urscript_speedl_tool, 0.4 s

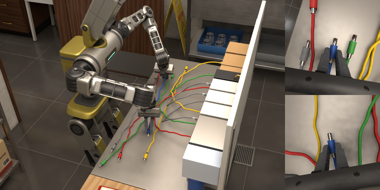R -18 1279 1345, -5 91 -42, -99 0 12, 14. L 91 1280 1811, 11 91 41, 96 0 -28, 14. Base. Camera 1297, -2 62 79, 100 4 0

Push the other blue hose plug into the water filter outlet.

speedl(in_tool([0.036, -0.007, -0.092, 0.10, 0.02, -0.21]), a=5) # right
rq_move(254) # right
speedl(in_tool([0.038, 0.118, -0.135, -0.28, -0.16, 0.26]), a=5) # left
rq_move(255) # left
set_base([0.000, 0.000, 0.000])
